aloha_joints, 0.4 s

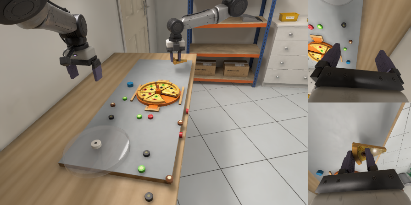R joints -39 27 -17 128 9 -83 100, 130 -247 94, 0 -1 -100, -94 -33 0, 30. L joints 64 52 -103 118 58 -69 -18, 375 230 198, 0 0 -100, 100 -3 0, 94. Torso joints 581. Base. Camera -70 800 495, 26 -80 -54, -96 -27 -6
[1.113, 0.906, -1.797, 2.058, 1.012, -1.211, -0.309, 1.00, -0.686, 0.477, -0.292, 2.241, 0.156, -1.448, 1.748, 0.32, 0.581, 0.000, 0.000, 0.000]

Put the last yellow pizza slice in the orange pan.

[1.114, 0.906, -1.797, 2.059, 1.012, -1.211, -0.309, 1.00, -0.510, 0.502, -0.675, 2.228, 0.021, -1.529, 1.361, 0.20, 0.581, 0.000, 0.000, 0.000]
